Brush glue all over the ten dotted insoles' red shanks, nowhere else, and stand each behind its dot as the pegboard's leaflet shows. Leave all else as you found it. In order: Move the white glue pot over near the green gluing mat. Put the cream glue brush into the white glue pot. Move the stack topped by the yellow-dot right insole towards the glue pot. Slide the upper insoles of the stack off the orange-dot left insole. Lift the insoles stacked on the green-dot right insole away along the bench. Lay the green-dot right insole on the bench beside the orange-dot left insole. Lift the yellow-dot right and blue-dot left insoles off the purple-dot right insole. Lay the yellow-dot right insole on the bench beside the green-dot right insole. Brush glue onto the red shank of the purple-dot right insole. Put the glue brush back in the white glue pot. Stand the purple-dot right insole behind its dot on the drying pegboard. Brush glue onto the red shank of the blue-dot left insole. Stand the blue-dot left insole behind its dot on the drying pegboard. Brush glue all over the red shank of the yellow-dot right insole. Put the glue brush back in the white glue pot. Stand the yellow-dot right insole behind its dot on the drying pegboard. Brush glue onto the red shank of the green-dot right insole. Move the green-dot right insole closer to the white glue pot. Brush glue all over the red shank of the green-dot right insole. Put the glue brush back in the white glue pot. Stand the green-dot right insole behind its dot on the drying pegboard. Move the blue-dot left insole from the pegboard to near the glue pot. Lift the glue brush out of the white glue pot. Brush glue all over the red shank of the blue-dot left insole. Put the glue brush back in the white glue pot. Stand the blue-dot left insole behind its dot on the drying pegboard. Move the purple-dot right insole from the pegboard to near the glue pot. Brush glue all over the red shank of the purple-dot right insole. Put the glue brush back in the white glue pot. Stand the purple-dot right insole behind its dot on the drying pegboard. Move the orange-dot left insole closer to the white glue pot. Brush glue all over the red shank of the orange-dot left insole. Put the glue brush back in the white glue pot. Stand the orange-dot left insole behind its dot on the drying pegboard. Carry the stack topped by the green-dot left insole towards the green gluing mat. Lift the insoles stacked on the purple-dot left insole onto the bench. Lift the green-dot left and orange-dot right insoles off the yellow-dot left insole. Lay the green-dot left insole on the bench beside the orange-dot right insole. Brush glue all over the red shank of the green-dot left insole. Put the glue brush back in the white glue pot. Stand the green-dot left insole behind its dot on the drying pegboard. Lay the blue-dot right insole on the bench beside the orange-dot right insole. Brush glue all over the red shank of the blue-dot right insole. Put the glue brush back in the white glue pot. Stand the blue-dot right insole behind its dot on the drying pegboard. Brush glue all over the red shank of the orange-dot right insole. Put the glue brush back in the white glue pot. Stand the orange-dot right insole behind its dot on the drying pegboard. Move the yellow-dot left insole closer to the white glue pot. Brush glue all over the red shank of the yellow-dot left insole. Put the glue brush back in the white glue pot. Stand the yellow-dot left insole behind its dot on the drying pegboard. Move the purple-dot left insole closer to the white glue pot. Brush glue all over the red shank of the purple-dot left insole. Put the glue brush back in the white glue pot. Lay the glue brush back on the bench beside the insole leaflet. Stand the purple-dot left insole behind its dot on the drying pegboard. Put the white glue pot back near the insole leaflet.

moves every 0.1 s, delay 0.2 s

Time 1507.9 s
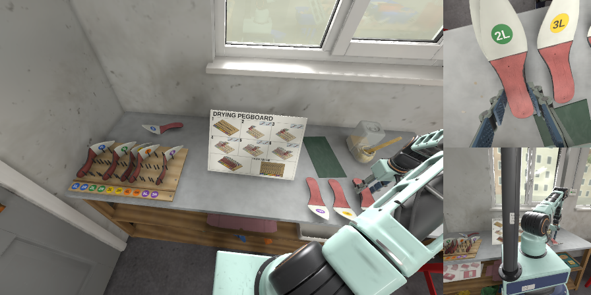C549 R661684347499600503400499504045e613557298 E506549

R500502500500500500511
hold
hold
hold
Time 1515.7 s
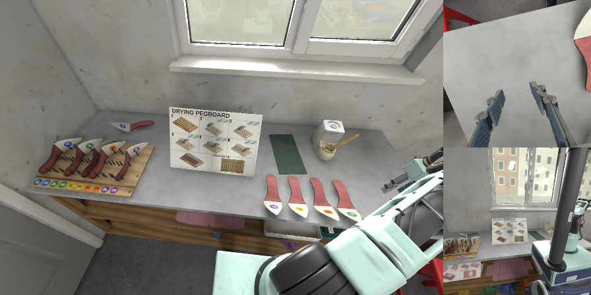C549 R688678345500600504400500504056e619574296 E506549

B500461500
B500461500
B500460500
B500461500
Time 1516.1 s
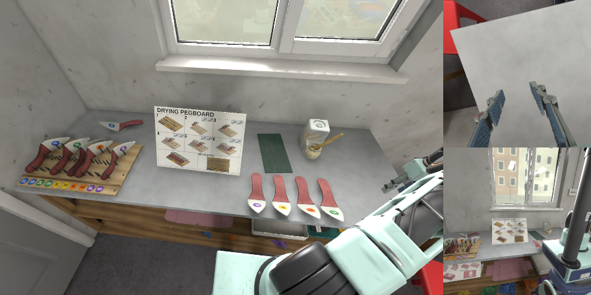C549 R687679345500600504400500504056e618574296 E506549

B500462500
B500463500
B500463500
B500464500
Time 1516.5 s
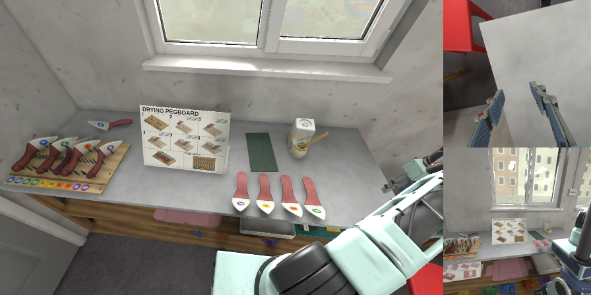C549 R687679345500600504400500504056e619574296 E506549

B500466500
B500468500
B500469500
B500470500
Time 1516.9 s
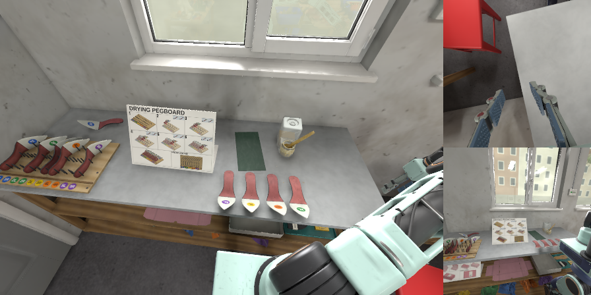C549 R687679345500600504400500504056e619574296 E506549

B500472500
B500475500
B500476500
B500478501
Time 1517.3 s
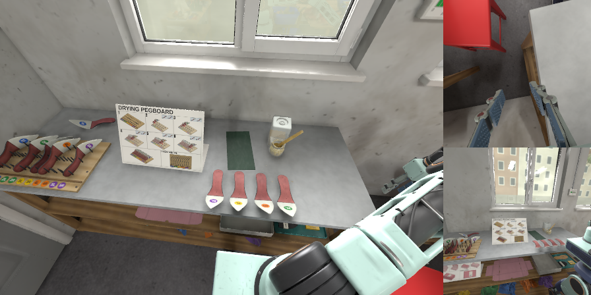C549 R687679345500600504400500504056e619574296 E506549

B500481501
B500484500
B500486499
B500488500
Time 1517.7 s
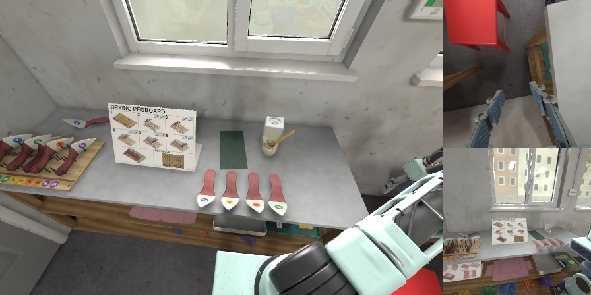C549 R687679345500600504400500504056e620574296 E506549

B500491500
B500494500
B500496500
hold
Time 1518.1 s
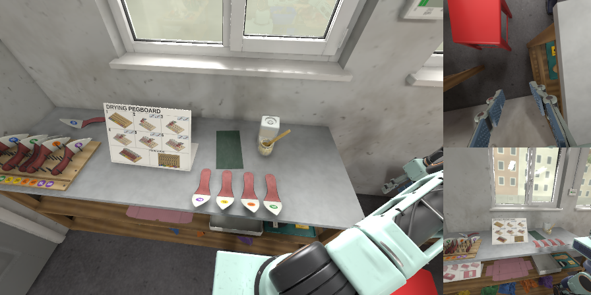C549 R687679345500600504400500504056e620574296 E506549

hold
hold
R495497507500503500500
R489493516500507501490
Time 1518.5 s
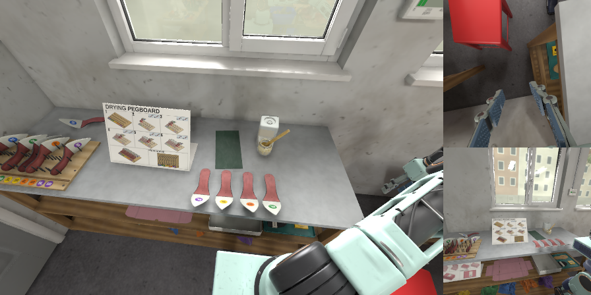C549 R687679345500600504400500504056e621574296 E506549

R479487528500512502500
R471483538500517503500
R464482545500519503500
R461482545500520503500
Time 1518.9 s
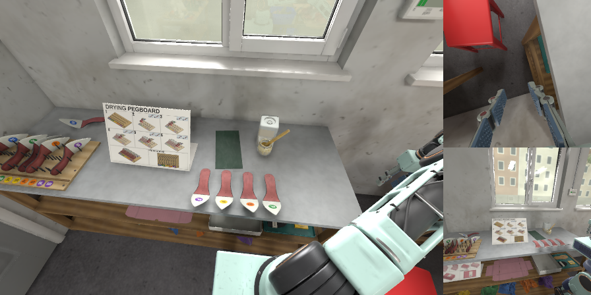C549 R680675354499600504402498518046e618572300 E506549

R459482543500521503500
R457482542499521503500
R454483540499521504500
R453483539499521504500
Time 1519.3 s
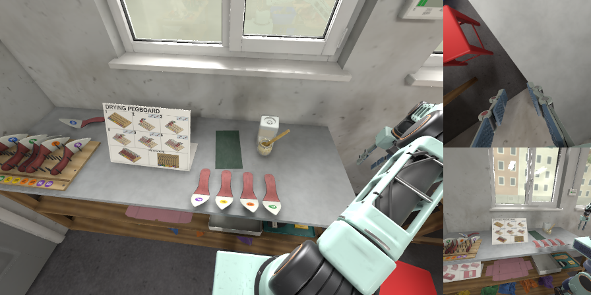C549 R665667371496600504410495544046e609567310 E506549

R452484536498521504500
R450485535498521503500
R449486533498521503500
R447485531497521503500
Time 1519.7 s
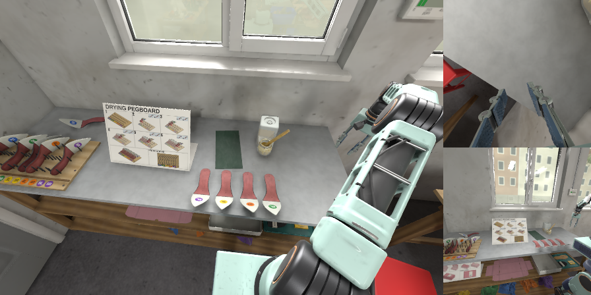C549 R642659389492600503433492573046e598564319 E506549

R445487528496521503500
R444487527497521503500
R443488523496521503500
R443488521496521503500
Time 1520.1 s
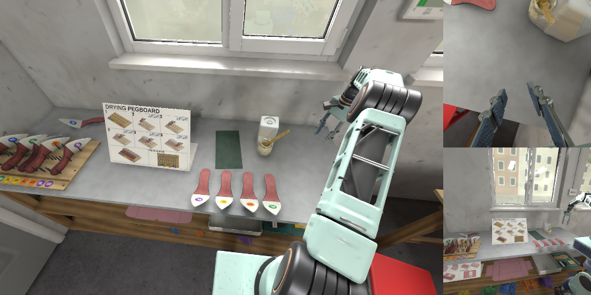C549 R617653402489599501460495591046e586561326 E506549

R444490518496521502500
R446491515496519502500
R459494510497514502500
R475497506498509501500
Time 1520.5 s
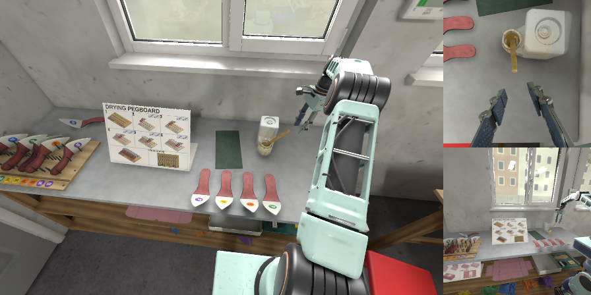C549 R593648410486599498491500600046e573558331 E506549

R490499502499505501500
R497500500
hold
hold
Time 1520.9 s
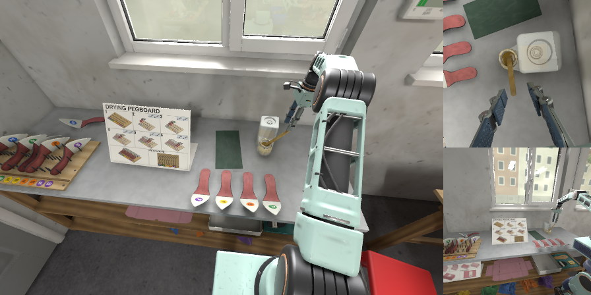C549 R583647412485599498503503600046e567557333 E506549

R502502497502496502490
R503506493504493503500
R503511493505494503500
R500515495504495502500
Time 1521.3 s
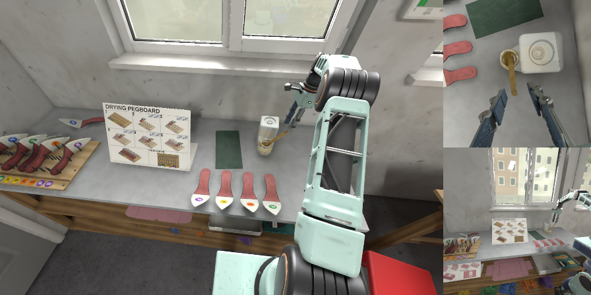C549 R583648411483598499499501600044e568556332 E506549

R499519497502497501500
R497519499
R497517501
R497514501
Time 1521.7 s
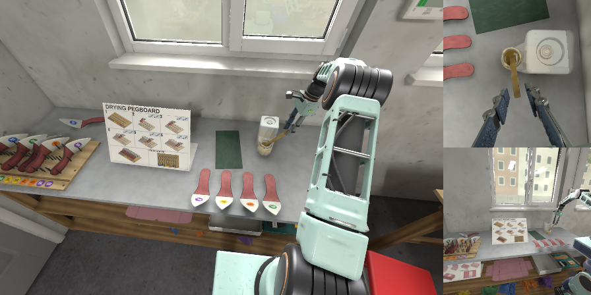C549 R583655409480598502493496600036e570553330 E506549

R498508500
R499502500
hold
R500500500500500500474
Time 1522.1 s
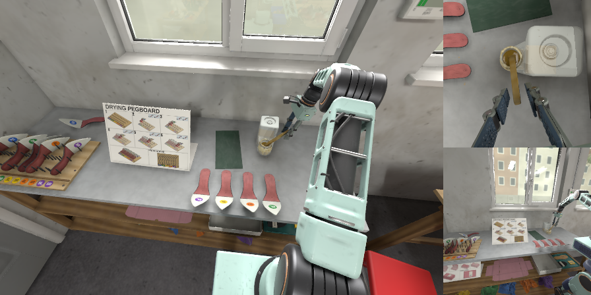C549 R582660409480598502493496600036e570556331 E506549

hold
hold
hold
hold
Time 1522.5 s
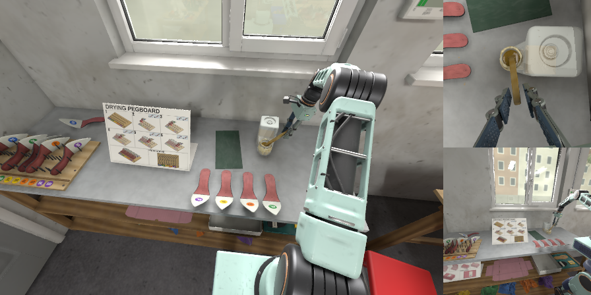C549 R582660409480598502493496600023e570556331 E506549

hold
hold
R500500500500500500496
hold
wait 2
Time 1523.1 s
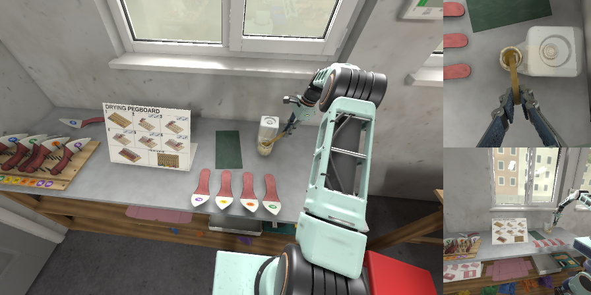C549 R582660409480598502493496600013e570556331 E506549

hold
R497495500500500496500
R493490500500501492500
R490487500499502490500
R490486500499502489500
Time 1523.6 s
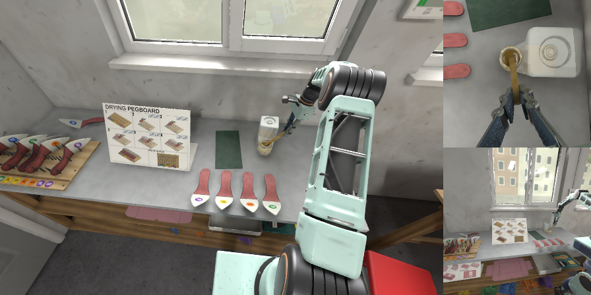C549 R581658409483599503493496600013e568555331 E506549

R490486500499502488500
R490486499499502488500
R490485499498501489500
R491484499498501490500
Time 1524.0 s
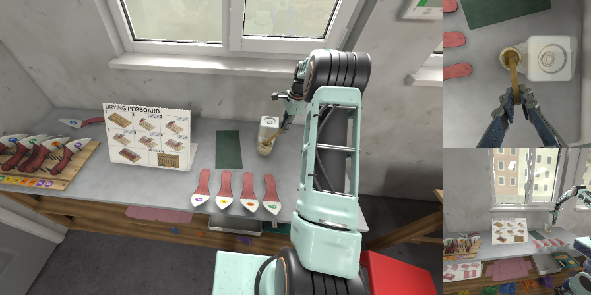C549 R577652409501600502496498600013e557547330 E506549

R493480500499501490500
R494477500500501491500
R495477500500500492500
R497481500500500493500
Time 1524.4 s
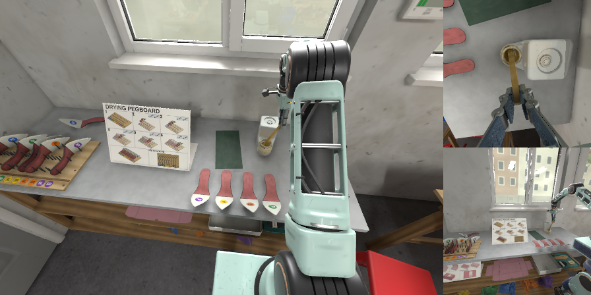C549 R574644409516599501497500600013e546543328 E506549

R498488500
R499494500
R500498500500500499500
R499499500
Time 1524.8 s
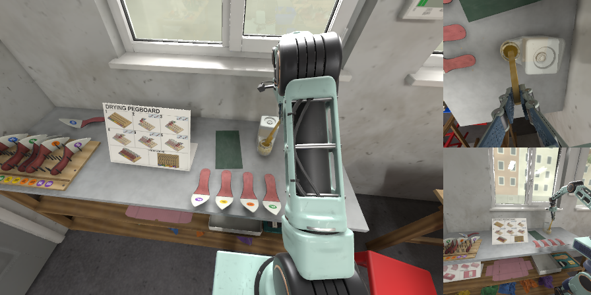C549 R572637409524597501497500600013e541540326 E506549

R498498500
R499498500
R499498500
R499498500500500499500
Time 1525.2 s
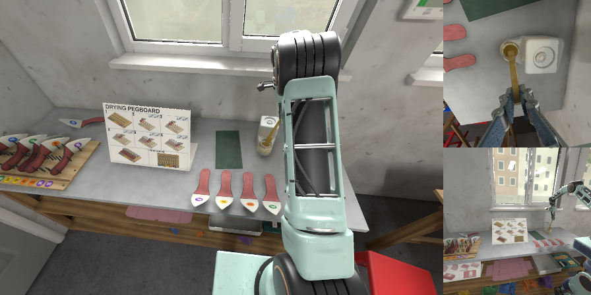C549 R572636409525597501497500600013e540540326 E506549

R499498500
R499498500
R499498500499500499500
R499497500
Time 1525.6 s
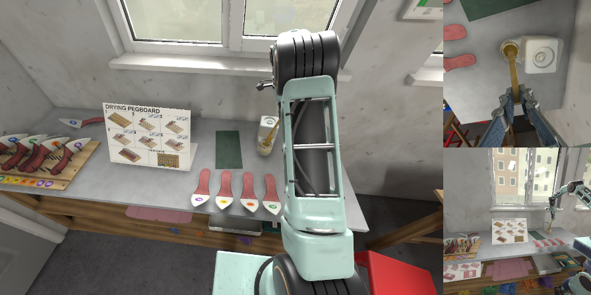C549 R572636409526597501497500600013e539539326 E506549

R499498500
R499498500
R499498500500500499500
R499498500
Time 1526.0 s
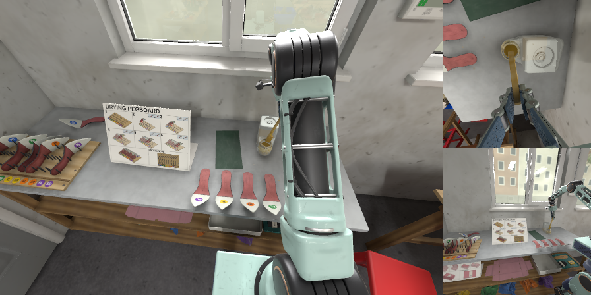C549 R571635409527596500497500600013e539539326 E506549

R499498500
R499498500
R499498500500500499500
R499498500
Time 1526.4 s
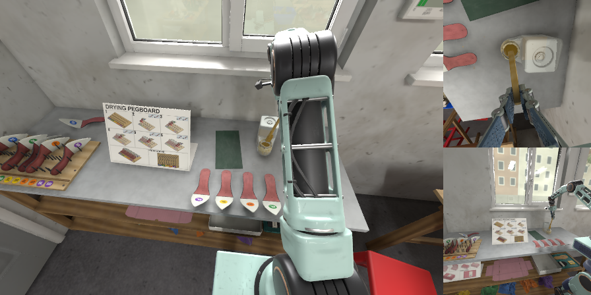C549 R571634409528596500497500600013e538539325 E506549

R499498500
R499498500
R499497500
R499497500501500499500
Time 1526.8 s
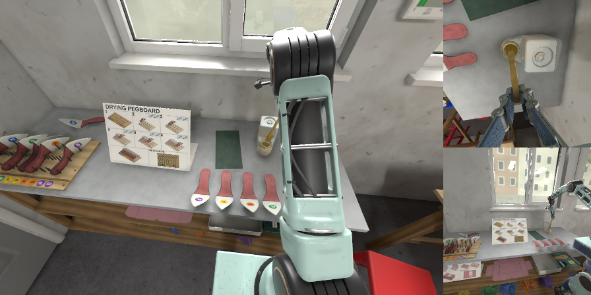C549 R570633409529596500497501600013e538539325 E506549

R499498500
R499498500500500499500
R500498500
R499498500
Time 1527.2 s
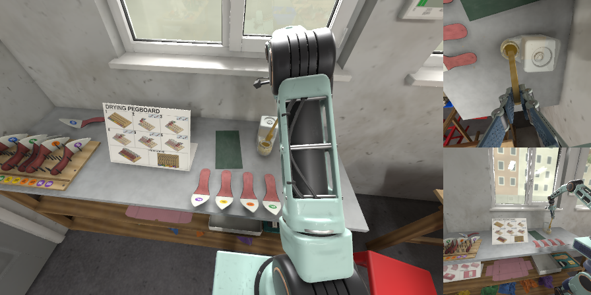C549 R570632409530596501497500600013e537538325 E506549

R499498500500500499500
R499498500
R499498500
R499497500
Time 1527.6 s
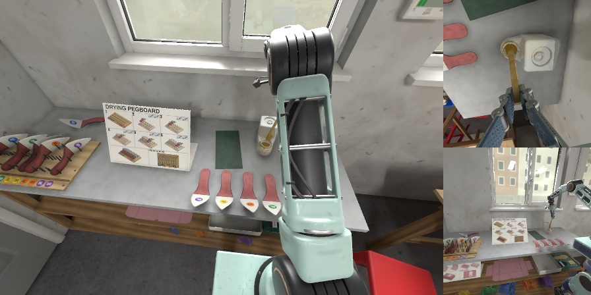C549 R569631409530595501497500600013e536538324 E506549

R499494500500500499500
R500492498500500500500
R504497489500500507500
R510504479501501515500
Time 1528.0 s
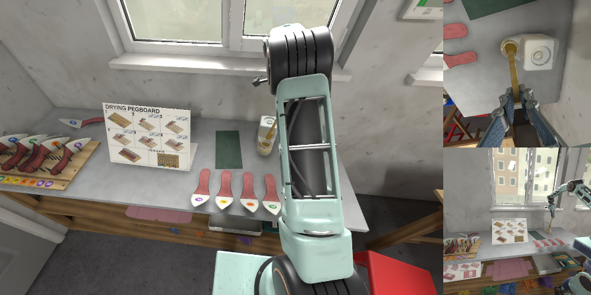C549 R569629408531595501497500600013e536538324 E506549

R514510474501501518500e536481483
R513515473501501519500e537487485
R513519474501501519500e535492487
R513519474501501519500e536496489
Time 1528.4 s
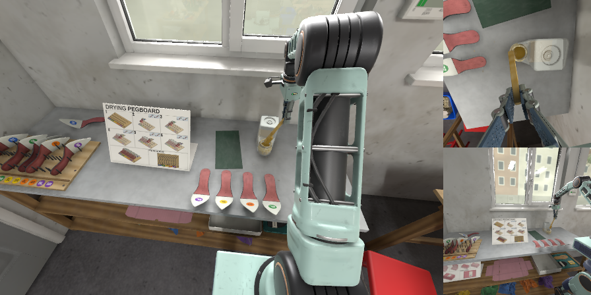C549 R573632400511599502498498600013e545531319 E506549

R513520474501501518500
R513522474500501518500
R513524473500501519500
R513525473500501519500
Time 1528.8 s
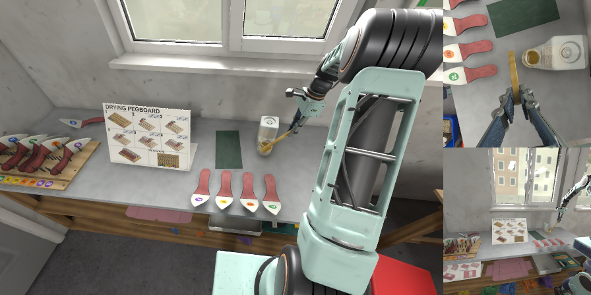C549 R579640388483599503501497600013e561529314 E506549

R513525474501501518500
R513528473501500518500
R514530473500500519500
R513530474500501519500
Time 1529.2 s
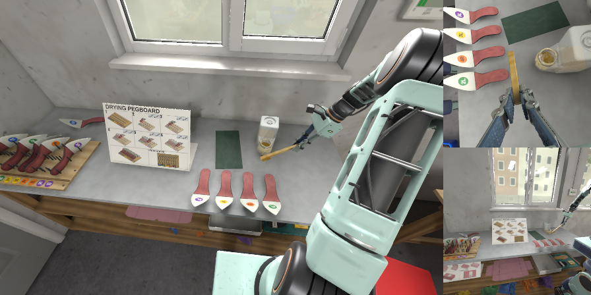C549 R585651377457590504503497600013e578535312 E506549

R513532474500501518500
R513533473500501518500
R514534473500501518500
R513534474500501517500
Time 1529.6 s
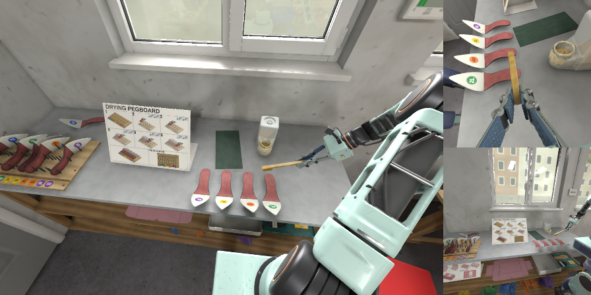C549 R591665365433574504504499600013e597550312 E506549

R509528480500500513500
R506520487500500508500
R503511494500500503500
hold
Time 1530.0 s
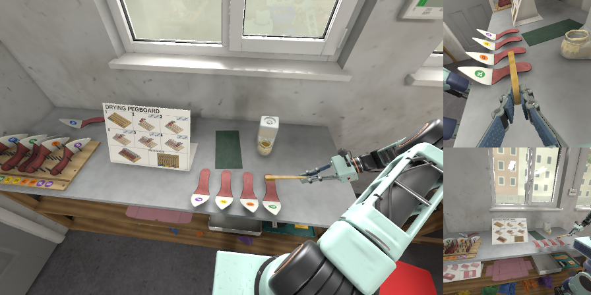C549 R595677356418557505506500600013e611572309 E506549

R500500500
hold
hold
hold
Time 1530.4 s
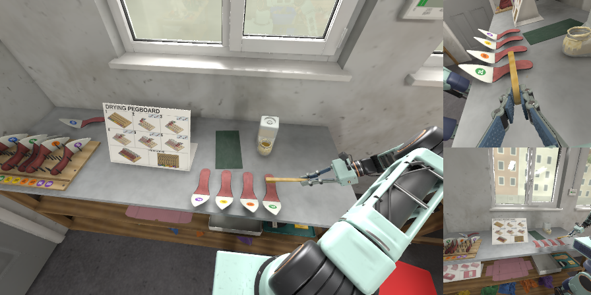C549 R596679355417555505506500600013e613576308 E506549

hold
hold
R500500500500500501500
R504501498501500501500
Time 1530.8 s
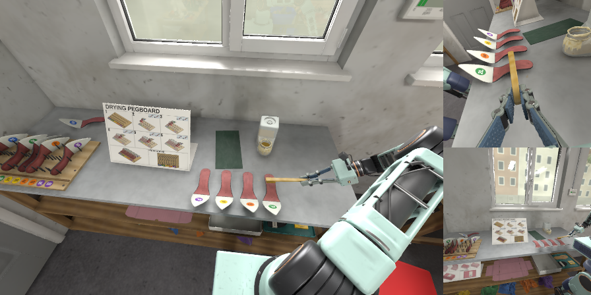C549 R596679355417555505506500600013e613576308 E506549

R510502494503500500500
R515502491505501500500
R516503491505501500500
R513506493504500500500
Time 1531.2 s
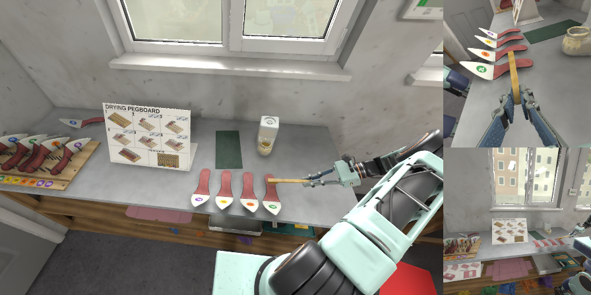C549 R598680353417555506506498600013e614577307 E506549

R506511497
R493512500
R478507502
R477503502500500499500
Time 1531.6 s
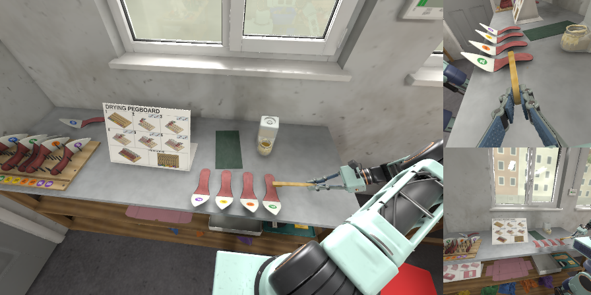C549 R603684351416554509506492599013e617581304 E506549

R491502501
R506502500500500499500
R516501499
R520500498
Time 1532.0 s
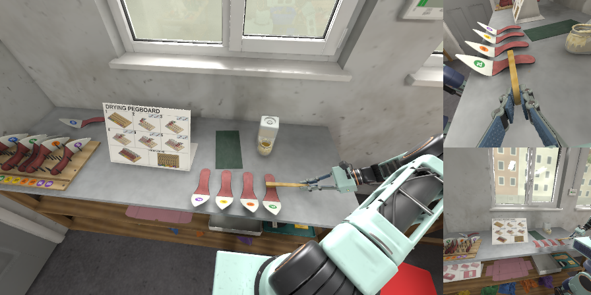C549 R597685351417555509506492599013e616578305 E506549

R521500498
R521500498
R519500498
R507499499500501499500
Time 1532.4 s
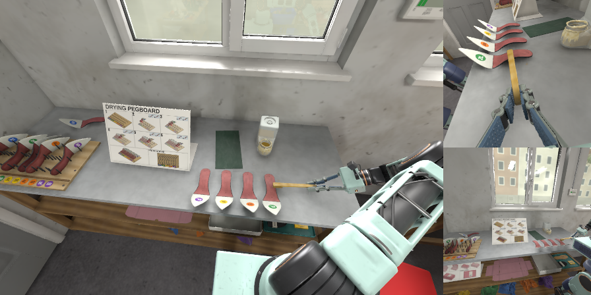C549 R606685351417555509506492599013e617582304 E506549

R486497501
R471496503
R466499504
R475502503
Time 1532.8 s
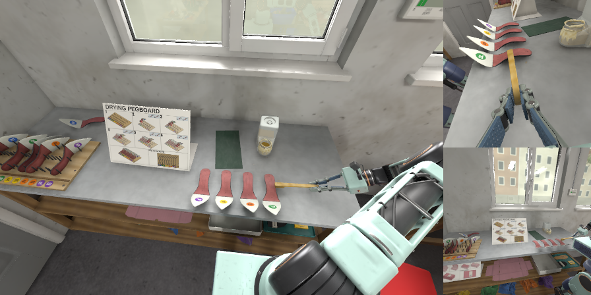C549 R605685351418556510507492599013e618582304 E506549

R491503501
R506501499
R516501498500500499500
R521500498
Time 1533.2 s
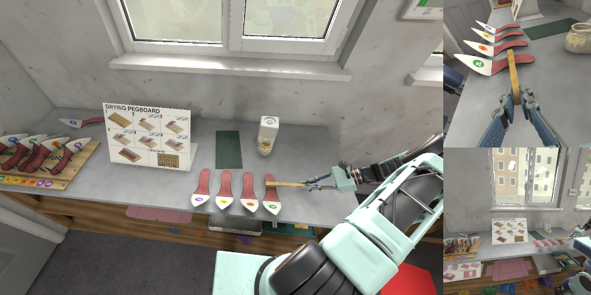C549 R597685351418556510507492599013e615577305 E506549

R522500498
R520500498
R519500498
R507499499
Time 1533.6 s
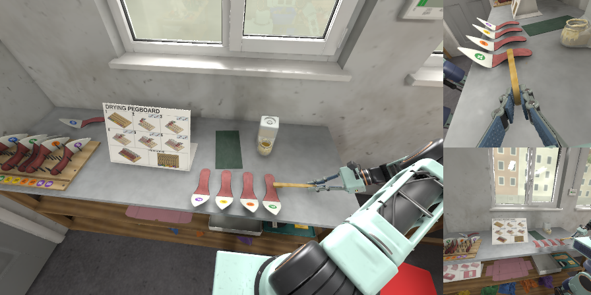C549 R606685351418557510506492599013e617581304 E506549

R486497502
R471497503
R467499503
R475501502
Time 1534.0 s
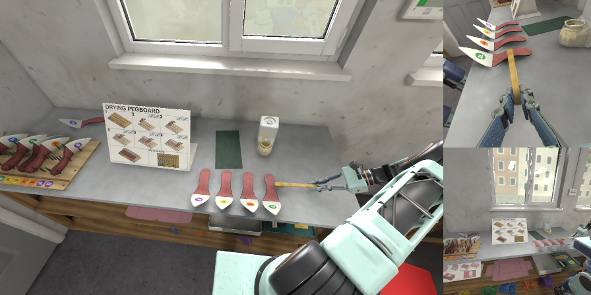C549 R606685351418557510507492599013e617581304 E506549

R491502501500500499500
R506502500
R516501499
R521501498
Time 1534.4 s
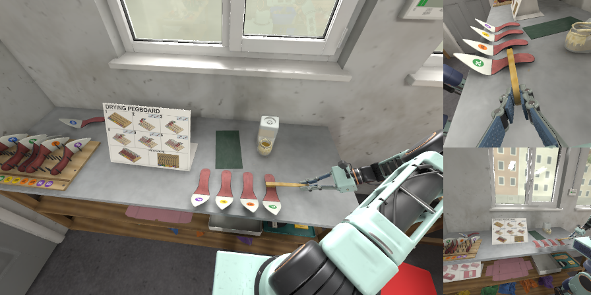C549 R597685351419558510507492599013e615575305 E506549

R521500497
R520500498500500499500
R519500498
R507499499
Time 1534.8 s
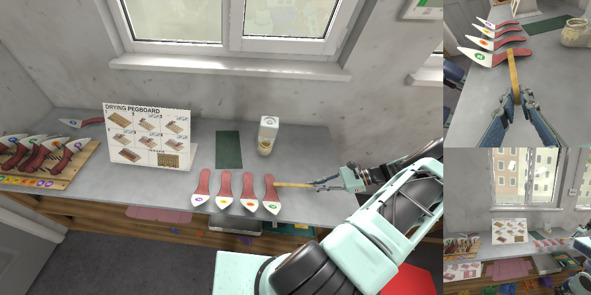C549 R606685351419558510507492599013e617580304 E506549

R486497501
R471497503
R467499503
R475501502
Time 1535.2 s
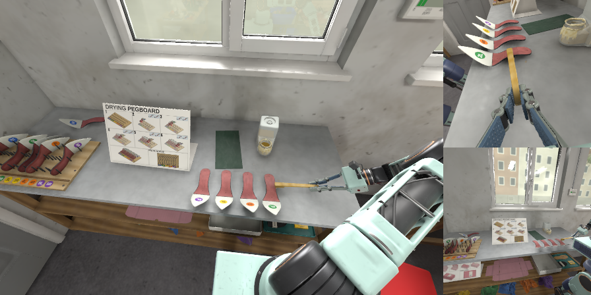C549 R605684351419558510507492599013e617580304 E506549

R490502501
R506502500500500500500
R516501499
R521500498500500499500
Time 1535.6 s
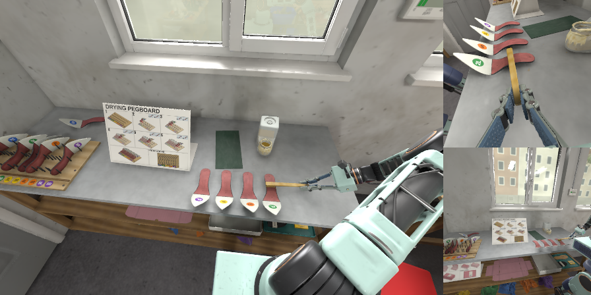C549 R597685351420559510506492599013e615574306 E506549

R522500498
R520500498
R519501498
R507500499
